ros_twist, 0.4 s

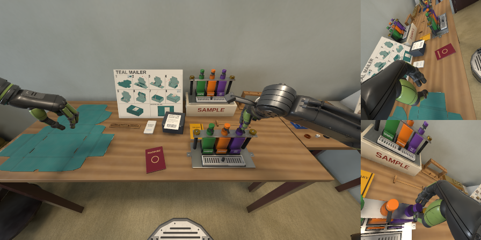R 462 -264 182, 4 -4 -100, 92 -38 5, 18, tips 13 28 124, 23 61 125, 6 61 125, -10 43 56, -22 42 51. L 399 398 237, 0 0 -100, -47 88 -1, 14, tips 15 -32 124, 23 -61 126, 7 -61 125, -10 -40 66, -21 -39 59. Base. Head 0 43. Camera 104 1 538, 73 0 -68, 0 -100 0

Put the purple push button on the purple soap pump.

right_twist: {linear: {x: 0.000, y: 0.000, z: 0.000}, angular: {x: 0.00, y: 0.00, z: 0.00}}
right_gripper: {position: 0.037}
right_thumb: {thumb_x: 0.000, thumb_y: -0.024, thumb_z: 0.001}
right_index: {index_x: 0.000, index_y: 0.029, index_z: 0.001}
right_middle: {middle_x: 0.000, middle_y: 0.030, middle_z: 0.001}
right_ring: {ring_x: 0.001, ring_y: -0.002, ring_z: 0.011}
right_little: {little_x: -0.001, little_y: -0.004, little_z: 0.009}
left_twist: {linear: {x: 0.000, y: 0.000, z: 0.000}, angular: {x: 0.00, y: 0.00, z: 0.00}}
left_gripper: {position: 0.014}
left_thumb: {thumb_x: 0.000, thumb_y: 0.000, thumb_z: 0.000}
left_index: {index_x: 0.000, index_y: 0.000, index_z: 0.000}
left_middle: {middle_x: 0.000, middle_y: 0.000, middle_z: 0.000}
left_ring: {ring_x: 0.000, ring_y: 0.000, ring_z: 0.000}
left_little: {little_x: 0.000, little_y: 0.000, little_z: 0.000}
cmd_vel: {linear: {x: 0.000, y: 0.000}, angular: {z: 0.000}}
head: {pan: 0.00, tilt: 0.00}
